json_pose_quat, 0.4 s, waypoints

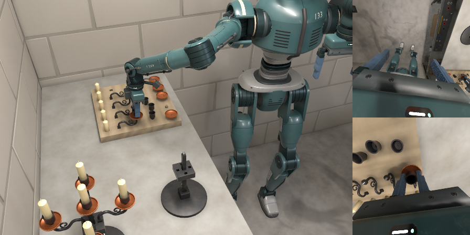R 146 -637 957, 2 -6 -100, 98 21 0, 27. L 417 -4 1257, 0 0 -100, 0 -100 0, 110. Base. Camera 1214 -563 1780, -77 7 -63, 10 99 -2
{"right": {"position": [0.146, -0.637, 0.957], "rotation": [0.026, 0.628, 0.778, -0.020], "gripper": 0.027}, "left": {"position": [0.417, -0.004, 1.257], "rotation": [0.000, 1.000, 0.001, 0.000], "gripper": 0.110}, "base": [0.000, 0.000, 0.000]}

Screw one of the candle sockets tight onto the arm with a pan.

{"right": {"position": [0.146, -0.637, 0.956], "rotation": [0.026, 0.696, 0.717, -0.016], "gripper": 0.000}}
